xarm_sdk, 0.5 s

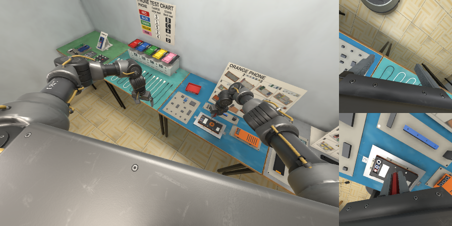R 610 -192 93, 0 0 -100, 35 -94 0, 16. L 532 314 170, 0 0 -100, 0 100 0, 110. Base. Camera 115 18 841, 50 13 -86, 26 -97 0
right.set_servo_cartesian([609.8, -191.7, 92.9, -179.9, 0.1, 20.2])
right.set_gripper_position(122)
left.set_servo_cartesian([532.4, 314.4, 169.5, -180.0, 0.0, -180.0])
left.set_gripper_position(850)
base.move(0.0, 0.0, 0.0)

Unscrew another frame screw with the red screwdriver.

right.set_servo_cartesian([609.8, -191.4, 98.5, -179.7, 0.0, 6.2])
right.set_gripper_position(3)
left.set_servo_cartesian([532.9, 314.3, 169.2, -180.0, 0.0, -180.0])
base.move(0.2, 0.0, 0.0)
